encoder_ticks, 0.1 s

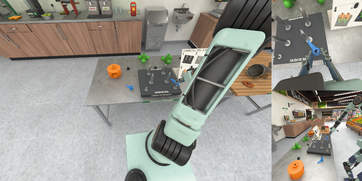R joints 37 29 -12 115 61 32 -102, 463 -308 114, 48 4 -88, 7 -100 -1, 30. Torso joints 373. Base. Camera -6 125 672, 60 -8 -80, -13 -99 0
2467,2373,1911,3360,2743,2415,883,30,373,0,0,2048

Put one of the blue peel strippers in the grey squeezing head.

2491,2406,1931,3349,2781,2399,835,0,373,0,0,2048
